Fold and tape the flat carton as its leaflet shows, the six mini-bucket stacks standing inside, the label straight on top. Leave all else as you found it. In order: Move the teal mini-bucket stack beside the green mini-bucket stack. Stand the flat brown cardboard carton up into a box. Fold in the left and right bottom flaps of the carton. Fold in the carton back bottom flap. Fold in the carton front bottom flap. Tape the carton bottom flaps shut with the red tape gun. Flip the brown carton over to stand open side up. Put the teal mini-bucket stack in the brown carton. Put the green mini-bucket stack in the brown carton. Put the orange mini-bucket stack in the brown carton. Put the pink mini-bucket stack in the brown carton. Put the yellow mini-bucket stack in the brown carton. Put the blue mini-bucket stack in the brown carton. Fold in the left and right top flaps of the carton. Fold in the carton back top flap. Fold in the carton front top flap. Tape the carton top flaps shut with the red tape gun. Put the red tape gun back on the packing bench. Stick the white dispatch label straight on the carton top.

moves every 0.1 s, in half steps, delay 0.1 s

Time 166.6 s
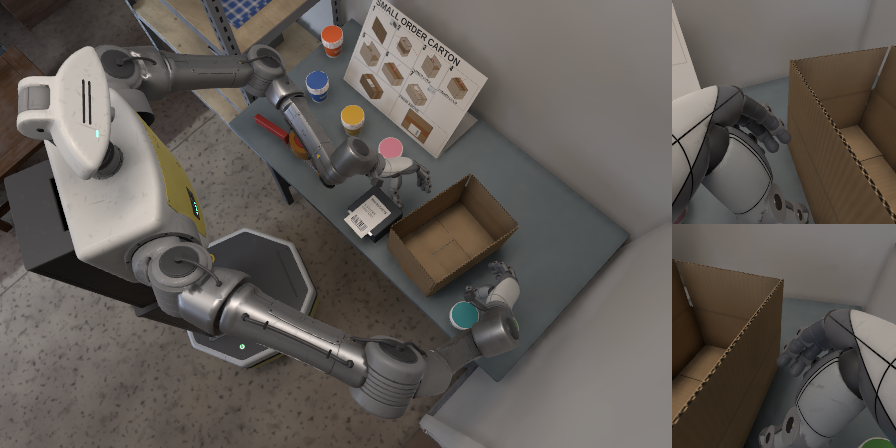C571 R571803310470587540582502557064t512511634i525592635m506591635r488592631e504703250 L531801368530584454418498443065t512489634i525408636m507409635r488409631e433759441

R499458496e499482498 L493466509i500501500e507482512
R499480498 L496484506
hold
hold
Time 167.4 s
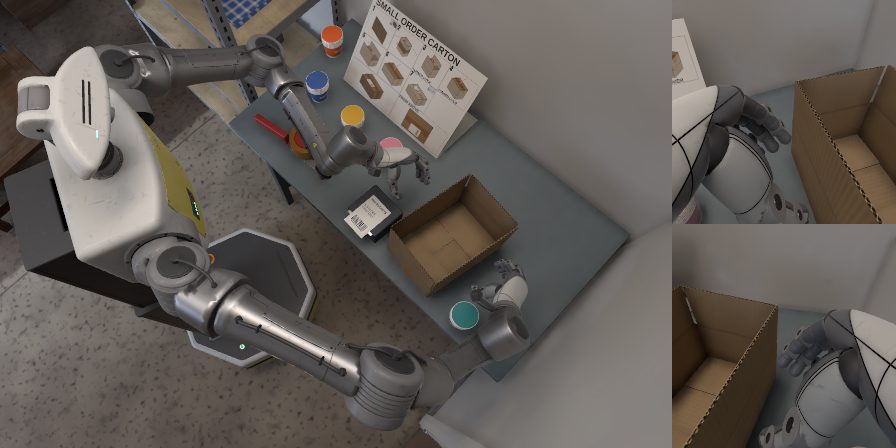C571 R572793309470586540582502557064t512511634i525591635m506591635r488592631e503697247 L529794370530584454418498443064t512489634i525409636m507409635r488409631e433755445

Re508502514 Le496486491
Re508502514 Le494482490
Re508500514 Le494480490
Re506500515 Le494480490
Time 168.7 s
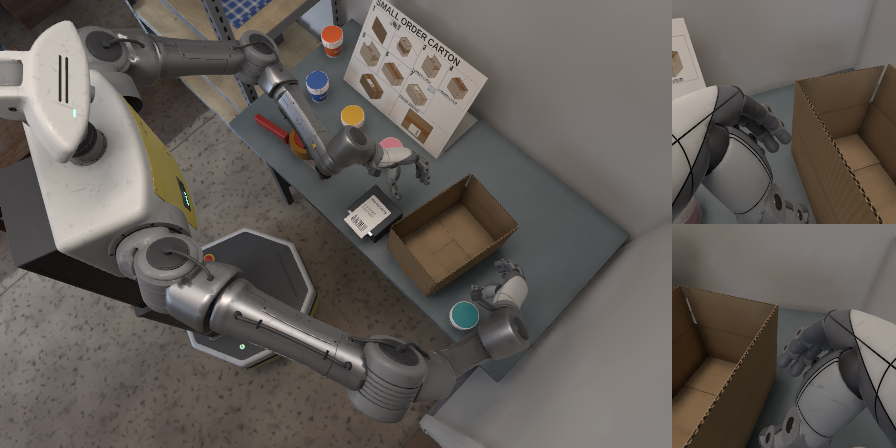C571 R572793309470586540582502557064t512511634i525591635m506591635r488592631e504695250 L529794370530584454418498443064t512489634i525409636m507409635r488409631e430748442

R496496506 L496496506 B500499499
R494496513500498500500 L494496511 B500497498
R494498517 L491498516500498500500 B500495497
R494498524500498500500 L491498521 B500494496
R492498529 L489498526500498500500 B500493494
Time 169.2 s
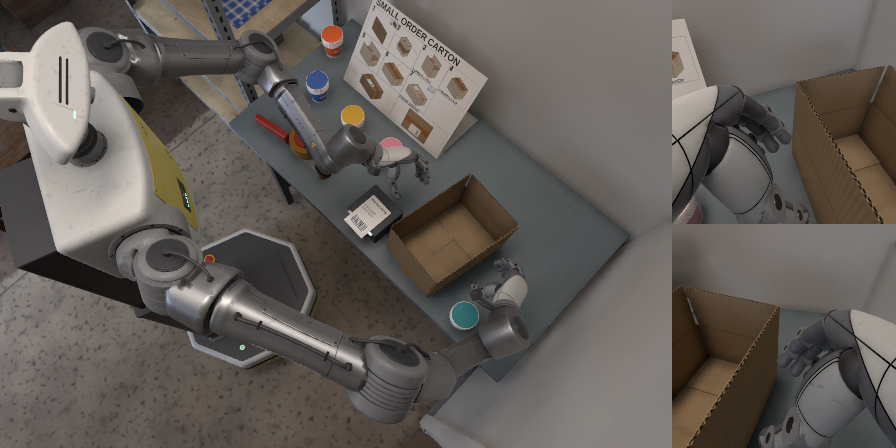C571 R572793309470586540582502557064t512511634i525591635m506591635r488592631e504695249 L529794370530584454418498443064t512489634i525409636m507409635r488409631e430748442

R490496536500498500500 L484498532500498500500 B501491493
R489496543500496500500 L482498537500496500500e484496525 B501489492
R490498547 L484498541500496500500e483494528 B500488492
R489498549500496500500 L482500543500496500500e479496529 B500487491
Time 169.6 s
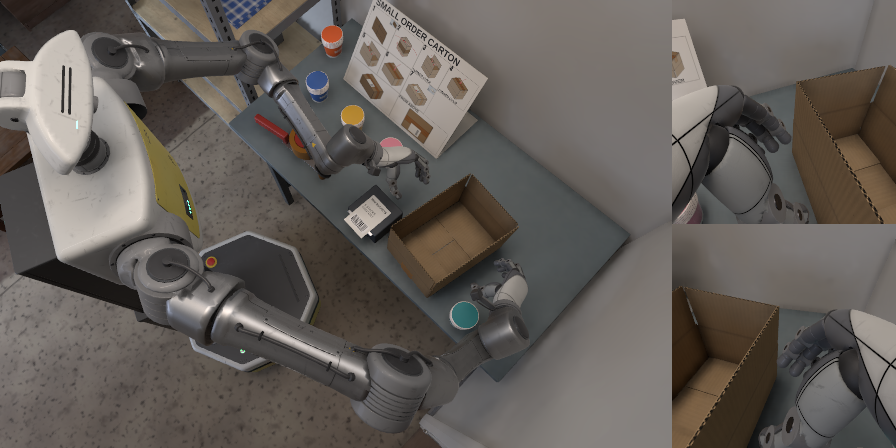C571 R572793309470586540582502557064t512511634i525591635m506591635r488592631e506694246 L529793370530584454418498443064t512489634i525409636m507409635r488409631e430748442

R488496552 L479498547500496500500e475496531 B501486490
R486496559499496498500 L476496550499496498500e474494533 B501485489
R487498561500496500500 L478498554500496500500 B500485488
R487498561500494500500 L479500555500496500500 B500484488
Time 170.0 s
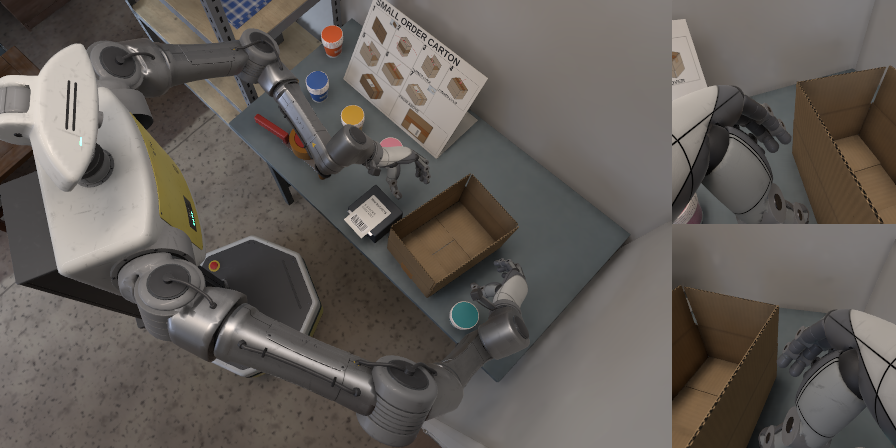C571 R572793310470586540582502557064t512511634i525591635m506591635r488592631e507695241 L529793370530584454418498443064t512489634i525409636m507409635r489409631e431747442

R486496563 L477498556500496500500 B501483488
R486496563501496497500 L475498557500494500500 B501483488
R487498565502494499500 L476498554e471488535 B500484488
R486498563500494500500 L476498554500496500500e472486534 B500484488
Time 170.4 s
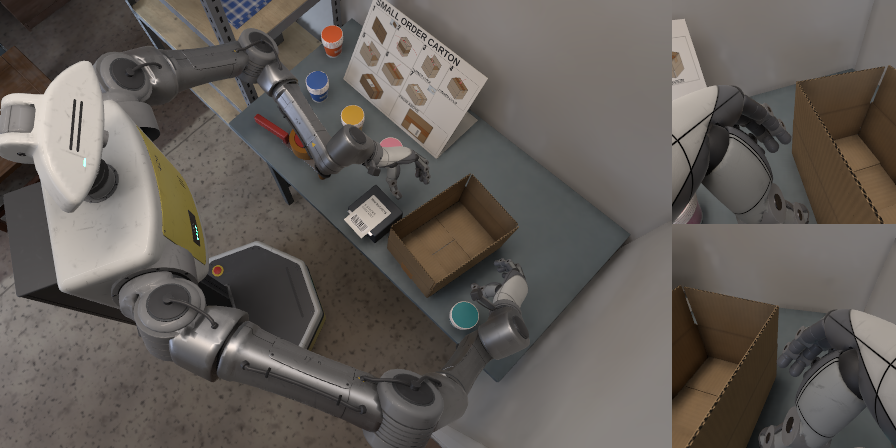C571 R572793309470586540582502557064t512511634i525591635m506591635r488592631e509696236 L529793370530584454418498443064t512489634i525409636m507409635r488409631e430746442

R486494563 L477498556500496500500e472488532 B501484488
R486496559500496500500 L478500554500494500500e471490530 B501484489
R489498556500496500500 L480500548 B500485489
R489498554500496500500 L479500547500496500500 B500486490
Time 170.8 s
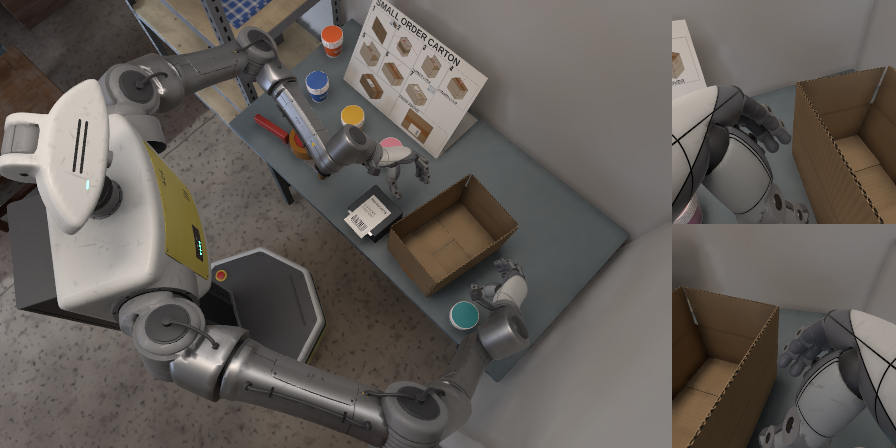C571 R572793309470586540582502557064t512511634i525591635m506591635r488592631e512696232 L529793370530584454418498443064t512489634i525409636m507409635r488409631e430744441

R488496547499496498500 L481498544500496500500 B501487490
R488496546 L484496541500496500500 B501488491
R492498540500498500500 L486498535 B500490492
R492500535 L486500531500498500500e485488517 B500491494
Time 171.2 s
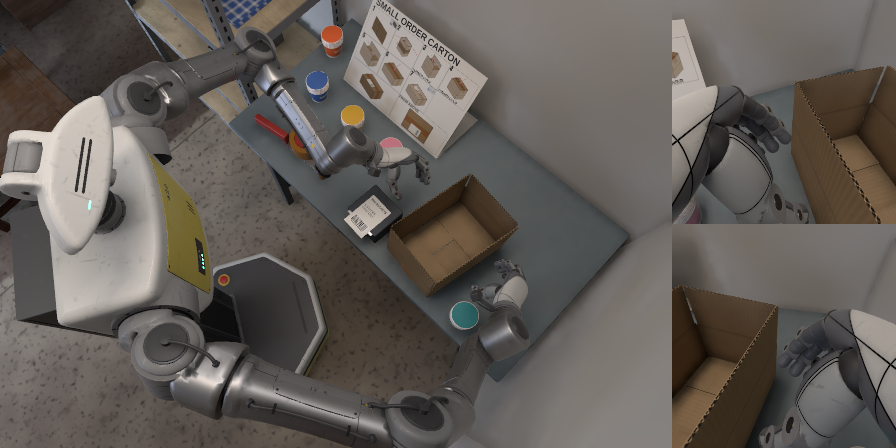C571 R572793309470587540582502557064t512511634i525591635m506591635r488592631e513697228 L529793370530584454418498443064t512489634i525409636m507409635r488409631e429742440

R492498529500498500500 L489498526e490488513 B500492495
R494496524 L490498519500498500500e493492509 B500494496
R496498517500498500500 L492498514 B500496497
R495498510 L493500509 B500497498
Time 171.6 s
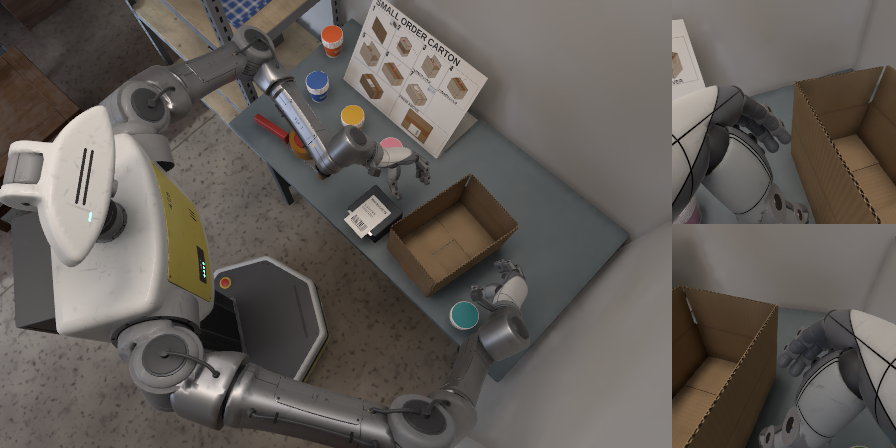C571 R572793309470586540582502557064t512511634i525591635m506591635r488592631e514697227 L529793370530584454418498443064t512489634i525409636m507409635r488409631e429740439

hold
L498498501
hold
hold
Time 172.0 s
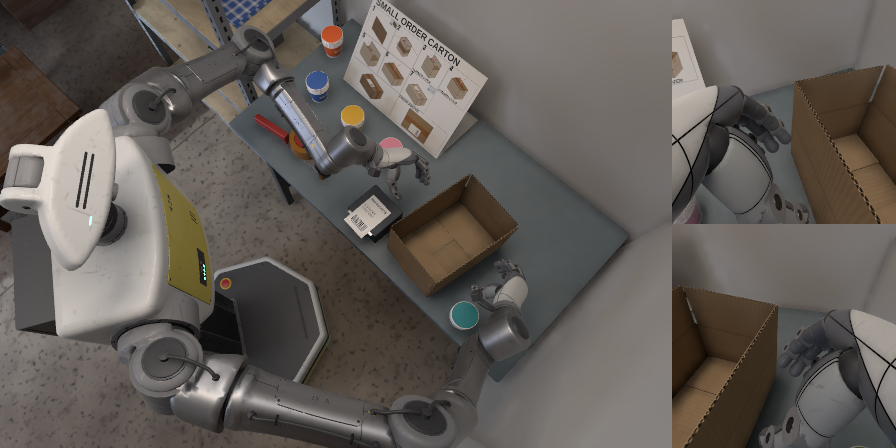C571 R572793309470586540582502557064t512511634i525591635m506591635r488592631e514697227 L529794370530584454418498443064t512489634i525409636m507409635r488409631e429740439

hold
hold
Re504492516
Re507482523
Re509478529
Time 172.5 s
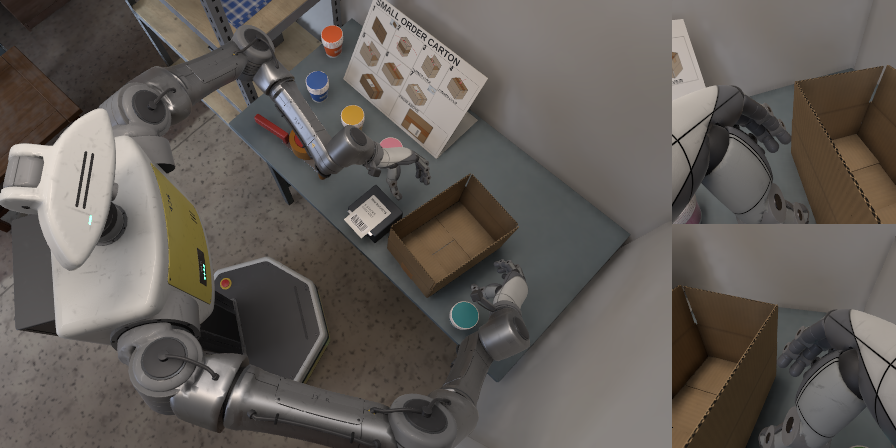C571 R572793309470586540582502557064t512511634i525591635m506591635r488592631e514697227 L529793370530584454418498443064t512489634i525409636m507409635r488409631e429740439

Re511478534
Re511474539
Re510472543
Re510478543
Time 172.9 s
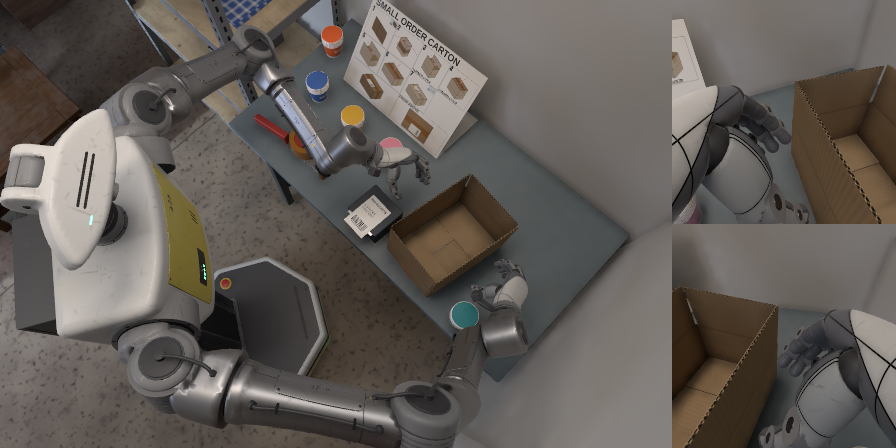C571 R572793309469586541582502557064t512511634i525591635m506591635r488592631e516691232 L529794370530584454418498443064t512489634i525409636m507409635r488409631e429740439

hold
hold
hold
R496498500
hold
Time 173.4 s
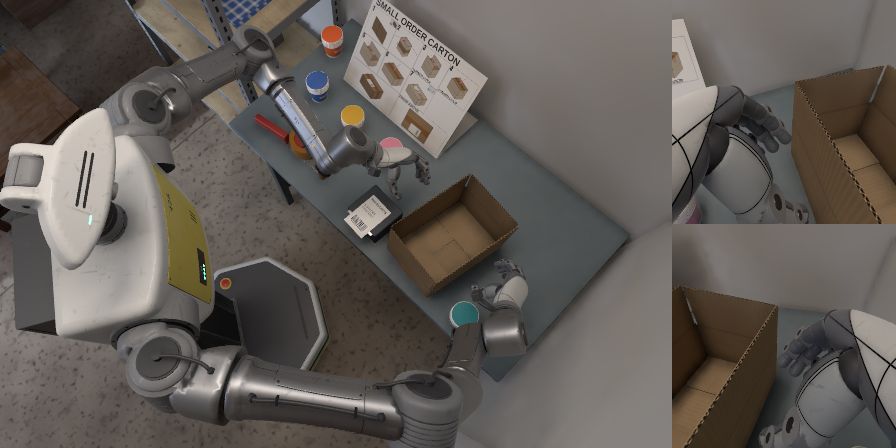C571 R572793309470586540582502557064t512511634i525591635m506591635r488592631e516688236 L529794370530584454418498443064t512489634i525409636m507409635r488409631e429740439

Rt500499500i500501501m500499500
Rt499494500i498507501m499486495r500491498
Rt498487501i495514501m499465476r499467485
Rt497482499i494517499m500460457r500456464
Rt498485499i494513498m501472454r501462451
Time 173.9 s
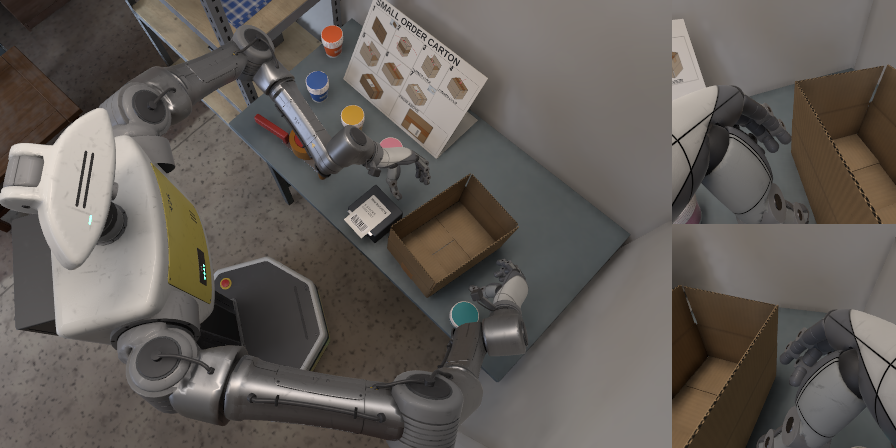C571 R572793309470586540582502557066t511502635i522603637m505565621r488570623e516688236 L529794370530584454418498443064t512489634i525409636m507409635r488409631e429740439

Rt499491498i496506498m501490469r502483456
Rm501498486
hold
Rt500501500i499500500
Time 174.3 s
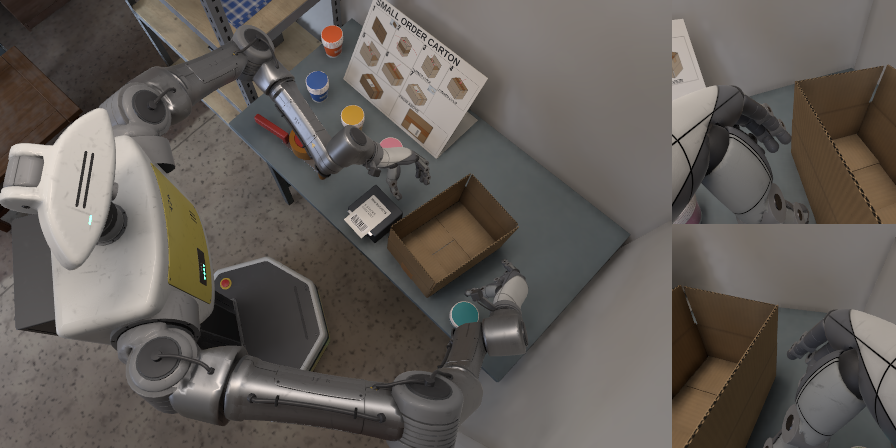C571 R572793309470586540582502557073t509490633i517610635m507547581r489543573e516688236 L529794370530584454418498443064t512489634i525409636m507409635r488409631e429740439

R494500496499498496500t501505501i500497501m500500499r500500499
R490504491495492493500t500507502i500496501m500500499r500500499
R486510482493488488500t500515503i500487503m500500497r500500497
R484514476489484483500t500501500i499499500m500499500r500501500
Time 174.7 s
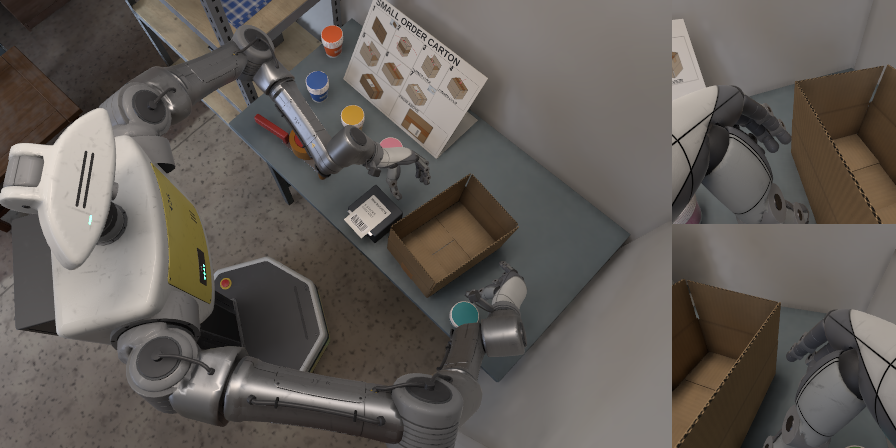C571 R571794308471588537580501560066t509495634i517607636m507547580r489543571e516688235 L529794370530584454418498443064t512489634i525409636m507409635r488409631e429740439

R480518471488480481500t500503500i500497501m500499500r500501500
R478520472488478479500t499508500i500492501m500500498r500501498
R478520472488480479500t499496499i500503499m500501501r500500501
R478520472488480479500t499502500i500498500m500501500r500499500
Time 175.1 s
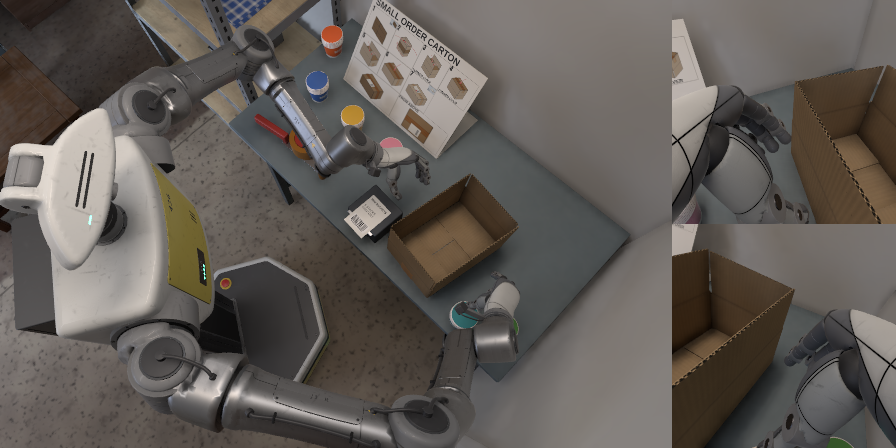C571 R568799301480595525570496571053t511503635i516598638m507547578r489544570e514692227 L529794370530584454418498443064t512489634i525409636m507409635r488409631e429740439

R478518472488480479500t499492498i500509498m500500502r500499502
R477520473488478479500
R478520472488480479500
R478520472488480479500
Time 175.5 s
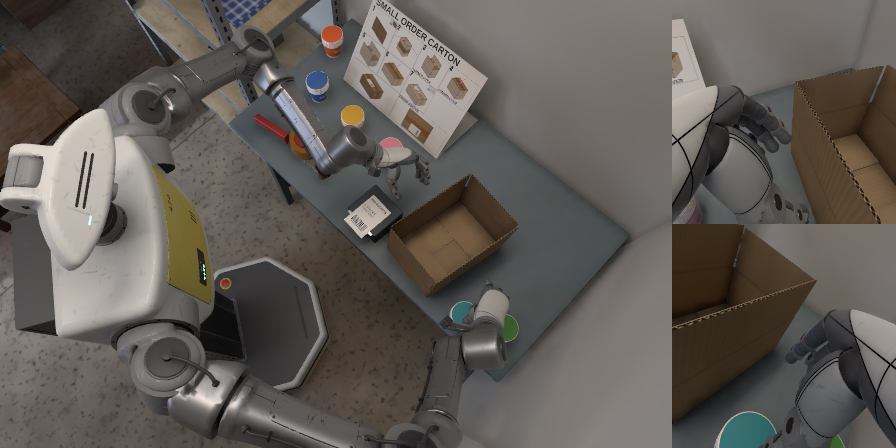C571 R565803295493599514557493582063t510497634i516606636m507547580r489543571e510699217 L529794370530584454418498443064t512489634i525409636m507409635r488409631e429740439

R482518475489482483500t500499500
R485514482491486488500
R490506491495492493500
R494502496499496496500
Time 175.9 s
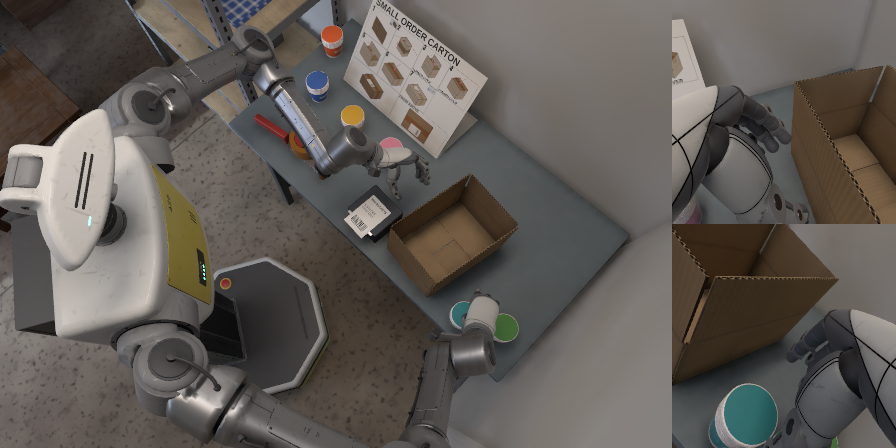C571 R562807290503600506546493588065t510495634i516606636m507547580r489543571e507704210 L529793370530584454418498443064t512489634i525409636m507409635r488409631e429740439

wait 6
R497498499
hold
hold
R496502501
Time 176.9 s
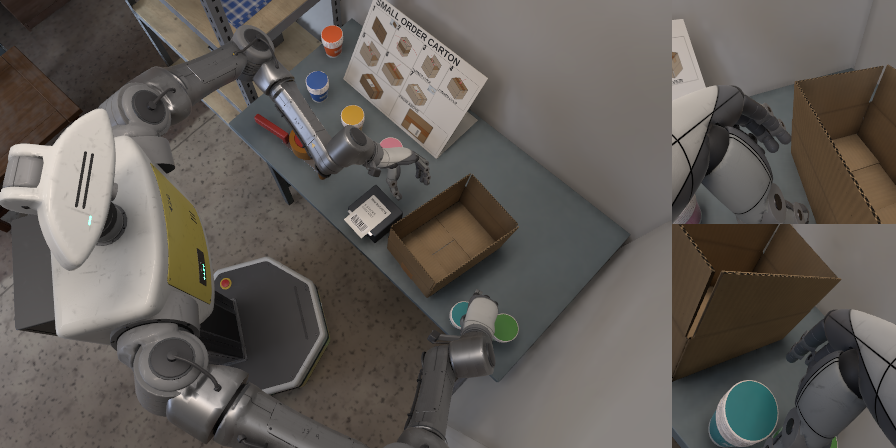C571 R562807289504600506545493589065t510495634i516606636m507547580r489543571e506705209 L529794370530584454418498443064t512489634i525409636m507409635r488409631e429740439

R494516502
R495532504
R495546504
R495550504
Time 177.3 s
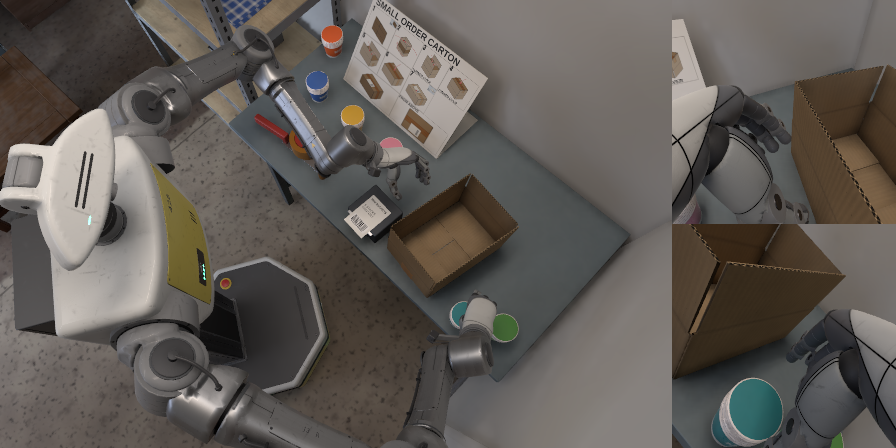C571 R562811290504600506545493589065t510495634i516606636m507547580r489543571e506708211 L529794370530584454418498443064t512489634i525409636m507409635r488409631e429740439

R494550502
R497542499
R497532499
R496520501
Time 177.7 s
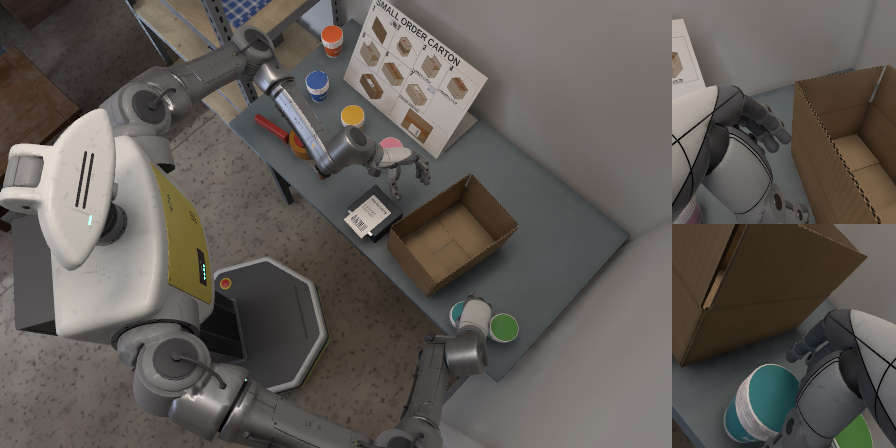C571 R562822290504600506545493589065t510495634i516606636m507547580r489543571e505717214 L529794370530584454418498443064t512489634i525409636m507409635r488409631e429740439

R496510501
hold
R497498499
Rt500502500i500499500
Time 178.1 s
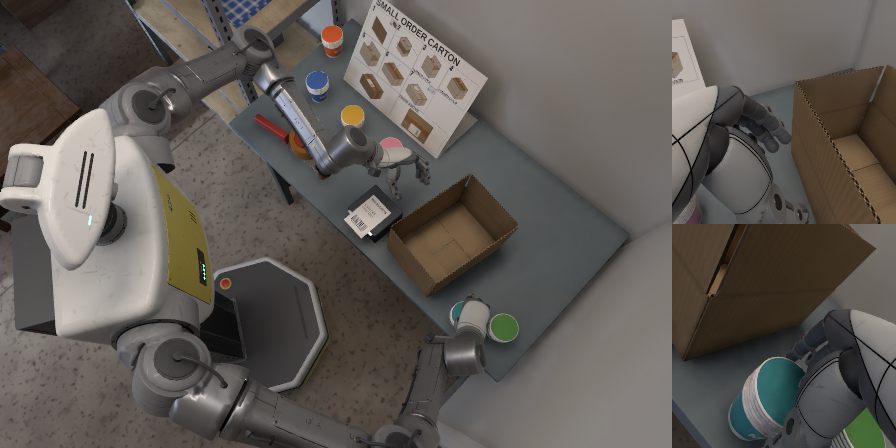C571 R562825290504600506545493589065t510495634i516606636m507547580r489543571e504720215 L529794370530584454418498443064t512489634i525409636m507409635r488409631e429740439

Rt501505500i500496500
Rt501508500i500493500
Rt502510500i500490499
Rt502511500i500490499
Rt502511500i500490500
Rt501505500i500496500
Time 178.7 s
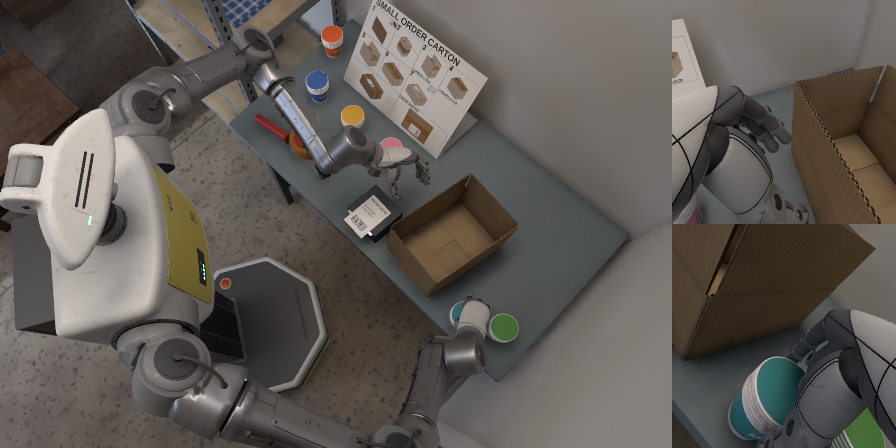C571 R562825290504600506545493589048t511507634i516595635m507547580r489543571e504720215 L529794370530584454418498443064t512489634i525409636m507409635r488409631e429740439

Rt500501500i500496500
Rt500505500i501492500m500500498r500500498
Rt500510500i501488500m500500496r500500497
R497496499t501512500i501488500r500500497
R497480499t500513500i500488500m500500497r500500497
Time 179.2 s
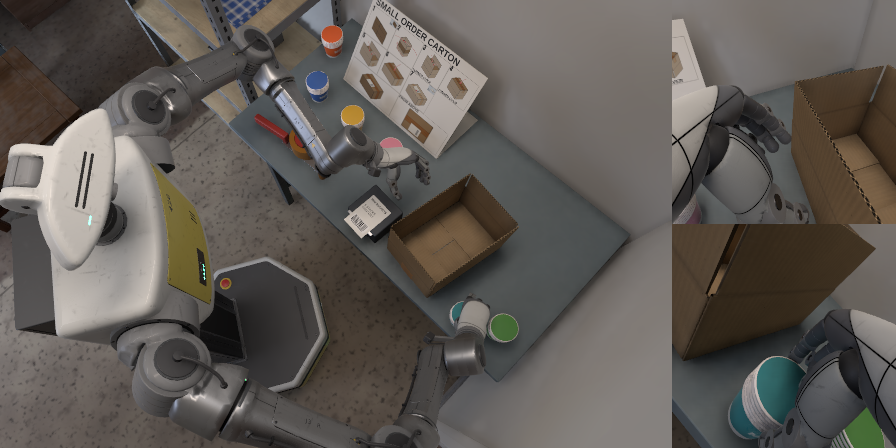C571 R562825290504600506545493589045t512509634i517591635m507547578r489543570e504720215 L529794370530584454418498443064t512489634i525409636m507409635r488409631e429740439

R498460501t500513500m500500497r500500497
R497436503t500512499m500500497r500500497
R499420509t500512499m500500497r500500497
R505412518t500512499m500500497r500501497
